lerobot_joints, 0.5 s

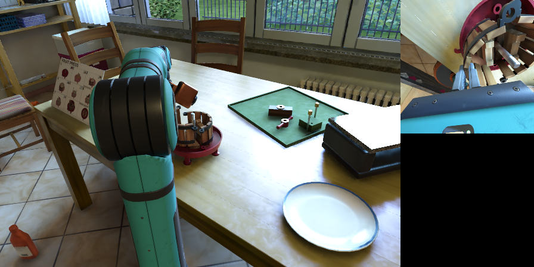R joints -62 0 103 -4 88 162, 336 481 932, -4 -20 -98, 98 -18 0, 8. Camera -28 -317 1431, 44 72 -54, 83 -56 -6
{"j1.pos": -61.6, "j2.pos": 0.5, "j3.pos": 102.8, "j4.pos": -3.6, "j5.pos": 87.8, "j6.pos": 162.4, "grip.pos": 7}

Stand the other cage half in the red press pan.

{"j1.pos": -61.6, "j2.pos": 0.8, "j3.pos": 104.2, "j4.pos": -3.7, "j5.pos": 86.1, "j6.pos": 162.1, "grip.pos": 0}
